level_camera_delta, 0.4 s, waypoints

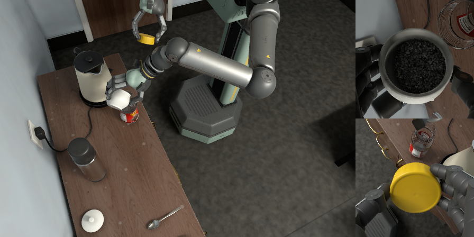R -82 686 766, -19 82 -54, -98 -17 10, 59, tips 0 -37 145, 23 28 147, 0 39 147, -23 33 147. L -176 787 546, -69 69 -23, 71 70 -2, 81, tips 0 50 145, 23 -43 146, 0 -48 147, -23 -41 147. Camera 1009, 5 86 51, 100 -5 0

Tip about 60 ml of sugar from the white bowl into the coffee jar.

R500500500500500500485t500525494i500488497m500486498r500485497 L500499500500500500485t500472496i500516498m500514499r500515498
